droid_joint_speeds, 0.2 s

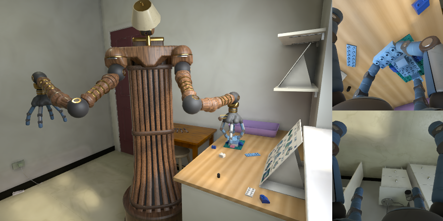R joints 17 65 75 123 -75 -115 -144, 230 -701 286, 0 0 -100, 98 17 0, 195, tips 0 -110 179, 109 0 179, 0 109 179, -109 0 179. L joints -9 66 111 133 -58 -92 -68, 260 561 103, 1 0 -100, -49 -87 0, 57, tips 0 37 178, 115 0 177, 0 -40 178, -117 0 177. Torso joints 369. Base. Camera 1487 -11 566, -98 8 -20, 9 100 -4

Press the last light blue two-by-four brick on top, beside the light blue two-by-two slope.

[0.00, 0.00, 0.00, 0.00, 0.00, 0.00, 0.00, 0.00, 0.000, 0.000, 0.000, 0.000, 0.000, 0.000, 0.000, 0.000, 0.000, 0.000, 0.000, 0.000, 0.63, -0.31, -0.19, -0.12, 0.09, -0.30, -0.71, 0.79, 0.000, 0.000, 0.000, 0.000, 0.000, 0.000, 0.000, 0.000, 0.000, 0.000, 0.000, 0.000, -0.001, 0.000, 0.000, 0.00]
